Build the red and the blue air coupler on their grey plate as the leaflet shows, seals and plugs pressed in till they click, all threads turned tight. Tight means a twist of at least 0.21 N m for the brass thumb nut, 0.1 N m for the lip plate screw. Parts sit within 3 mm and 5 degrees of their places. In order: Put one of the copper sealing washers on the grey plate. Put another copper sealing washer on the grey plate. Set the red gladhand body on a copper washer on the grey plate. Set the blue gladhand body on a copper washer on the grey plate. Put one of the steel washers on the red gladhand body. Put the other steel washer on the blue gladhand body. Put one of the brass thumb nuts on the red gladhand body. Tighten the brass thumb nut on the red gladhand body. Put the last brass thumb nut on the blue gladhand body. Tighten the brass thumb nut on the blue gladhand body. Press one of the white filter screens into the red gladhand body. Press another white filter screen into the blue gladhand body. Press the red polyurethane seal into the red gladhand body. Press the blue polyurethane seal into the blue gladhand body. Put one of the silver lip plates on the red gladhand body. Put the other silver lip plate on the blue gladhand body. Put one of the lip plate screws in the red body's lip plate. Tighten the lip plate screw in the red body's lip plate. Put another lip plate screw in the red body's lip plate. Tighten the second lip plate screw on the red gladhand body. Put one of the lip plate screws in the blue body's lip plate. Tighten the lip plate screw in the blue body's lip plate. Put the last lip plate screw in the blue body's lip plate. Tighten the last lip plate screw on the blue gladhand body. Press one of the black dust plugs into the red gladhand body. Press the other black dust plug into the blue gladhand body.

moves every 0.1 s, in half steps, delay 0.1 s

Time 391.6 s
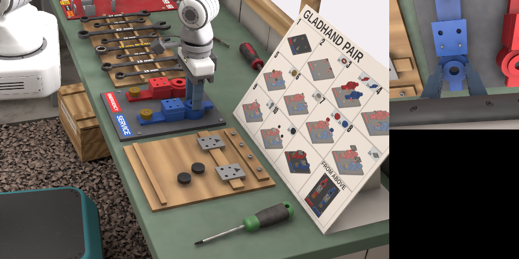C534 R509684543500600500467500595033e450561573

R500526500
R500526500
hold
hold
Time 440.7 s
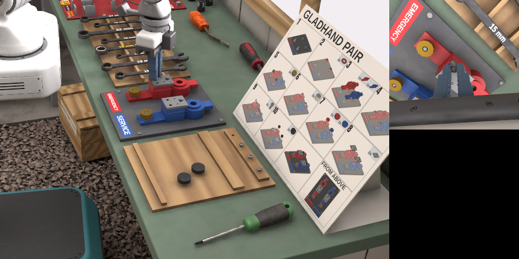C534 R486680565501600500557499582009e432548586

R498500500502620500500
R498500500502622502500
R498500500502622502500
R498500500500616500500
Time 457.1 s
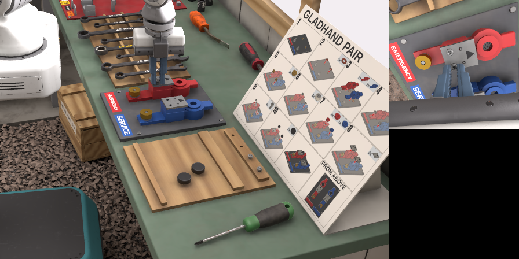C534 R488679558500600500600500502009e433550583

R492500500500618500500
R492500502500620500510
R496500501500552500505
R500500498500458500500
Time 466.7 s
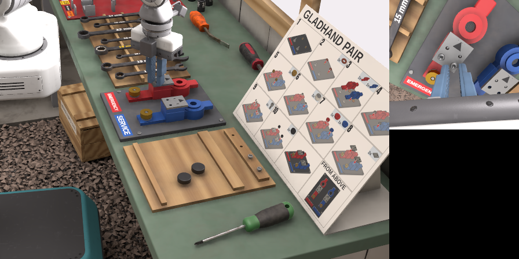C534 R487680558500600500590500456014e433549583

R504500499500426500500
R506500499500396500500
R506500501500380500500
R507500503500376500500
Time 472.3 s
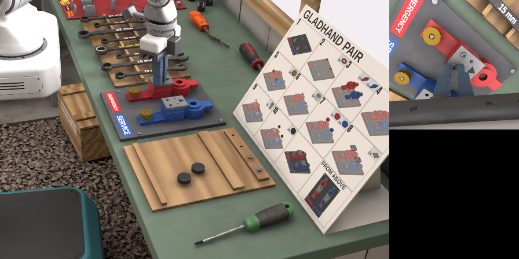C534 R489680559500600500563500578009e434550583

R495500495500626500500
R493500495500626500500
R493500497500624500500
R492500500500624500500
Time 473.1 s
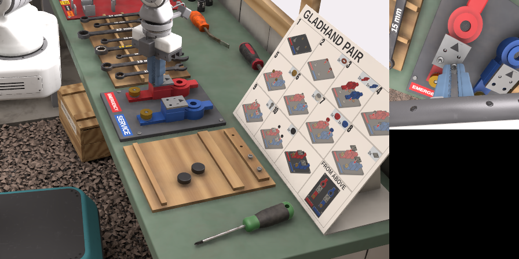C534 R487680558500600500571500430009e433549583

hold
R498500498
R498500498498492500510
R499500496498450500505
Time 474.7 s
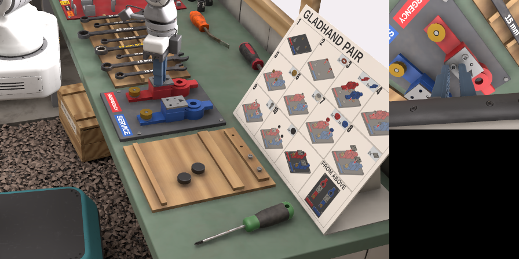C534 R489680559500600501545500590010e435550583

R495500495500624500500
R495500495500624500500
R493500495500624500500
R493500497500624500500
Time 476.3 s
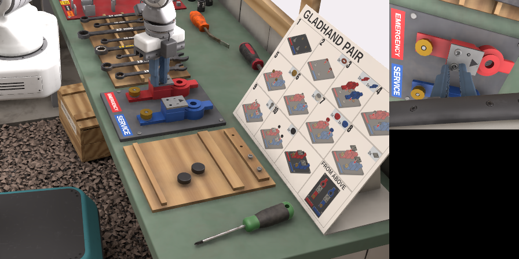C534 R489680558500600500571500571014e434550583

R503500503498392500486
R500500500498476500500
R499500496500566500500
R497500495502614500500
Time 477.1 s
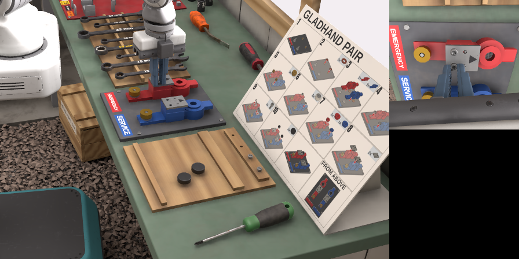C534 R488680558500600500598500521009e434550583

R492500500500624500500
R492500502500624500500
R492500502500608500510
R498500500500524500505
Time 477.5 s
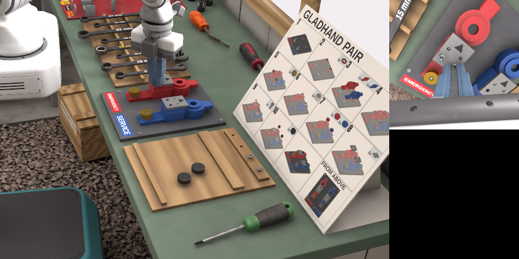C534 R487680558500600500580500440012e433549583

R502500498500434500500
R505500497500386500500
R506500499500376500500
R506500501500376500500
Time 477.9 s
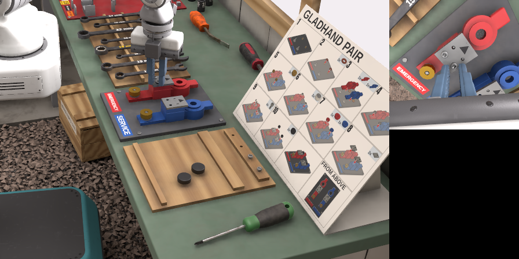C534 R488680558500600500600500500014e434550583

R507500503500376500500
R507500505498376500500
R505498505498376500500
R505498505500376500500
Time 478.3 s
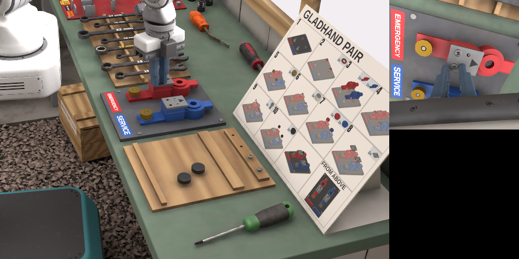C534 R489680559500600500563500578014e434550583

R503500503500392500486
R500500500500474500500
R497500497500566500500
R497500495500614500500
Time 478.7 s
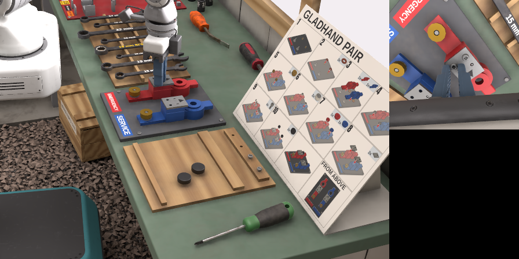C534 R489680559500600500535500594010e435550583

R495500495500624500500
R495500495500624500500
R493500495500626500500
R493500497500626500500
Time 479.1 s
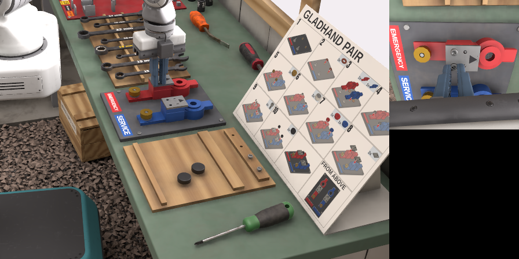C534 R489680558500600500595500532009e434550583

R492500500500624500500
R492500502500624500500
R492500502500608500510
R498500498500524500505
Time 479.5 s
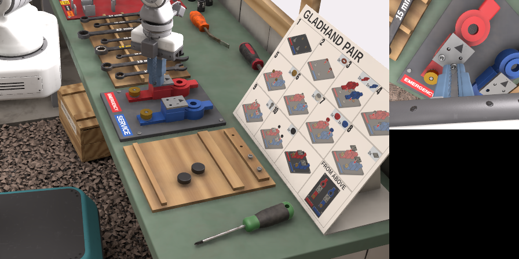C534 R487680558500600500579500439009e433550583

R502500498500434500500
R503500497500384500500
R506500499500374500500
R506500501500376500500
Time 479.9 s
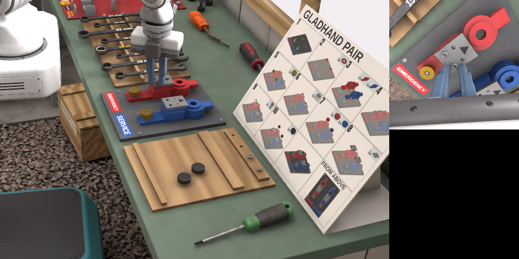C534 R488680558500600500600500500014e434550583

R507500503498376500500
R507500503498376500500
R505500505500376500500
R503500505500376500500
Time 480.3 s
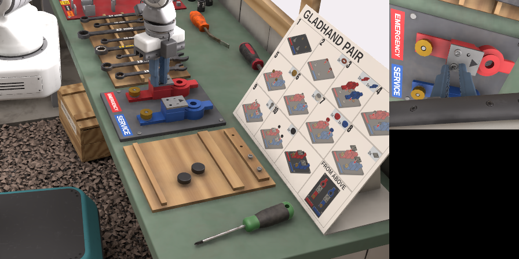C534 R489680558500600500563500578014e435550583

R503498505500392500486
R500498500500474500500
R499500496500566500500
R497500495500614500500
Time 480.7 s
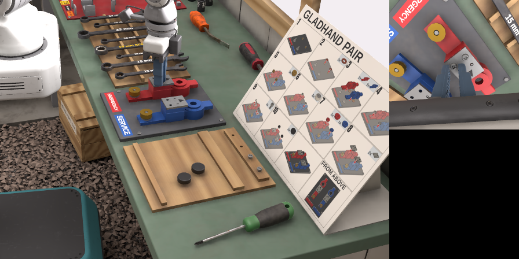C534 R489680559500600501535499594010e435550583

R495500495500624500500
R495500495500624500500
R493500495500626500500
R493500497500626500500
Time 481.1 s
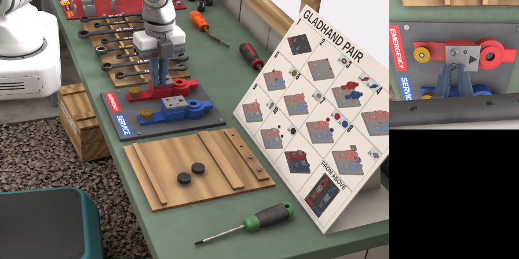C534 R489680558500600500595500532009e434550583

R492500500500624500500
R492500500500624500500
R492500502500616500500
R494500501500574500500
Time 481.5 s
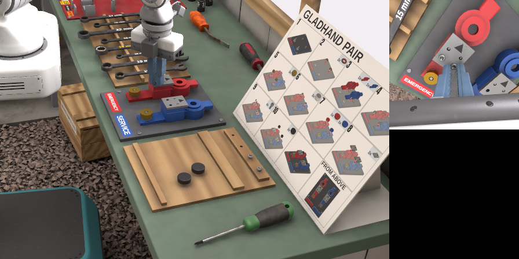C534 R487680558500600500578500438009e433550583

R496500501500528500500
R498500498
hold
R498500498500492502510
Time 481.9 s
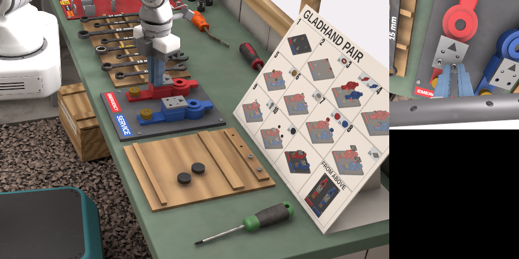C534 R487680558500600500570500428009e433549583

R500500498500450500505
R501500496500404500500
R505500497498380500500
R508500498498374500500
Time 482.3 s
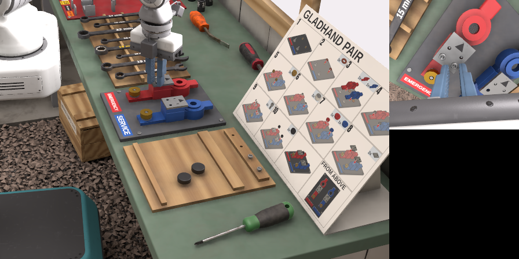C534 R487680558500600500597500477014e434550583

R506500501500374500500
R507500503500376500500
R507500503500376500500
R505500505500376500500
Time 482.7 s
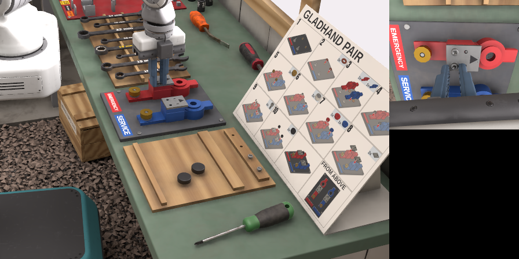C534 R489680558500600500585500553014e434550583

R503498505500376500500
R501498506498392500486
R500500502498474500500
R499500496500566500500
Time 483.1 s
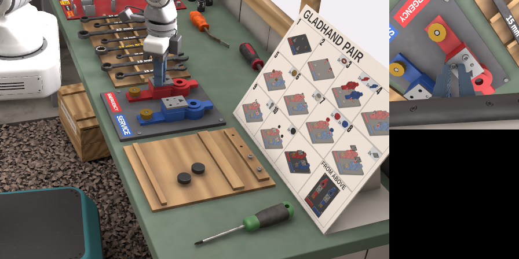C534 R489680559500600500527500596009e435550583

R497500495502616500500
R497500495500626500500
R495500495500624500500
R493500495500624500500
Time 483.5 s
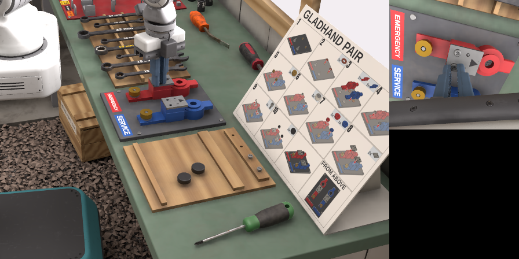C534 R489680558500600500591500542009e434550583

R493500497500624500500
R491500498500624500500
R492500500500624500500
R492500502500610500510
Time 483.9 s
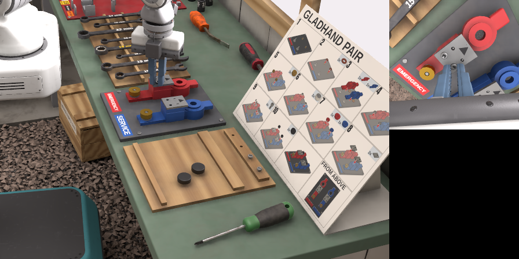C534 R487680558500600501590500455009e434550583

R496500499500532500505
R502500500500452500500
R504500499500432500500
R502500500498450500500
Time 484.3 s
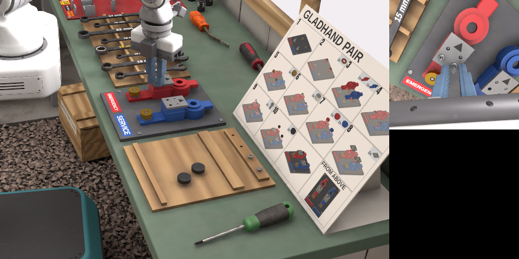C534 R487680558500600501592500462014e434550583

R502500500498462500500
R502500500500464500500
R502500500500464500500
R502500500500460500500
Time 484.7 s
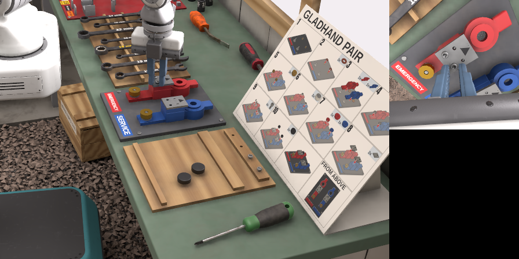C534 R488680558500600500599500488014e434550583

R502500500500438500500
R504500501500412500500
R506500501500398500500
R507498503500394500500
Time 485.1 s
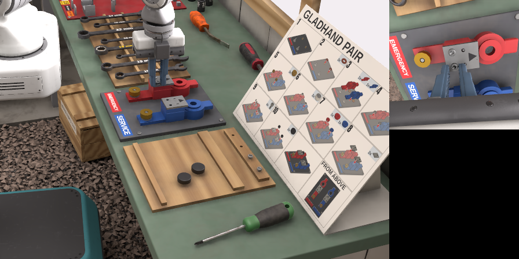C534 R488680558500600500594500535014e434550583

R505498503500394500500
R503500503500408500486
R500500500500480500500
R498500498500556500500
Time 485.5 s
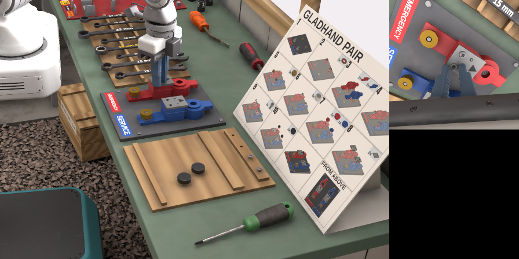C534 R489680559500600500555500583010e435550583

R495500495500598500500
R495500495500602500500
R495500497500578500500
R502500502500462500500
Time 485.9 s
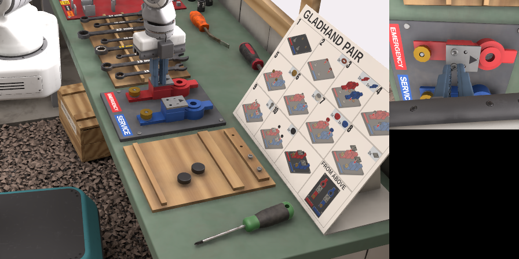C534 R489680558500600500594500533009e434550583

R502500502
hold
R500500500500500500500
hold
R498500498500518500500
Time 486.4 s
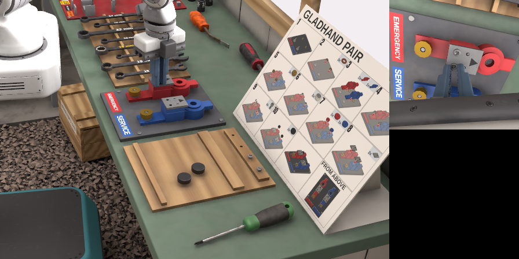C534 R489680558500600500581500558009e434550583

R498500498500550500500
R495500497500576500500
R495500497500586500500
R494500499500588500500
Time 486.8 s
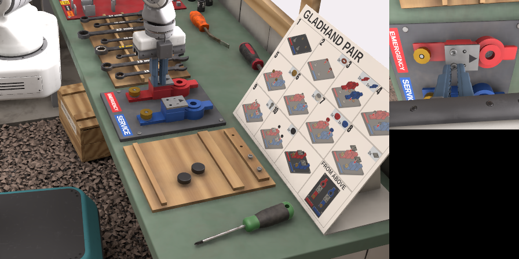C534 R488680558500600500597500524009e434550583

R494500501500588500500
R494500501500588500500
R494500501502588500500
R496500501502568500500
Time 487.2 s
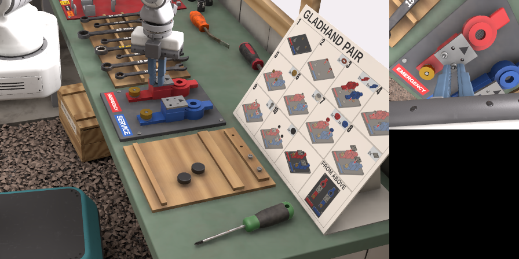C534 R487680558500600500592500462009e433550583

R498500500500534500500
hold
hold
R500500500500502500510
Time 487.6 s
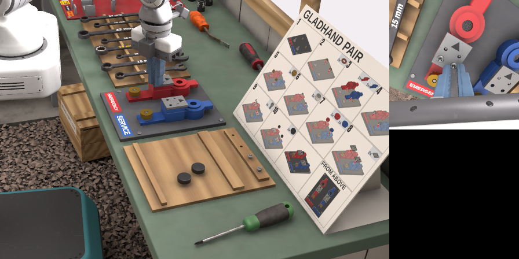C534 R487680558500600500581500442009e433550583

R500500500500502500506
hold
hold
hold
R500494500
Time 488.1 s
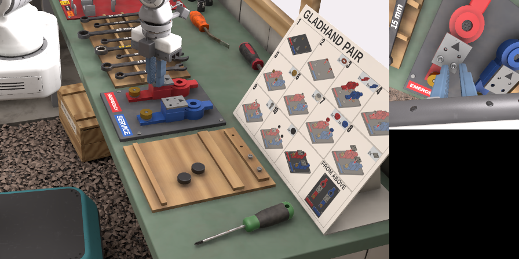C534 R487680558500600500581500441015e433550583

R502488498500498500500
R512480487500486500500
R523478475500472500500
R536484460500452500500
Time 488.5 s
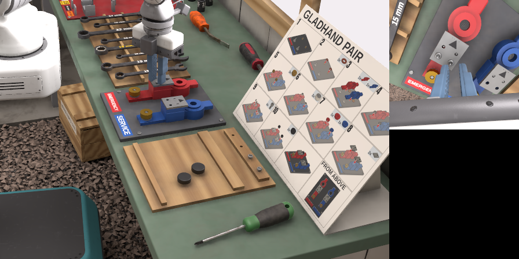C534 R489677555500600500586500450015e433549583

R543492452500436500503
R550498444500426500500
R553500442498422500500
R555500439498422500500
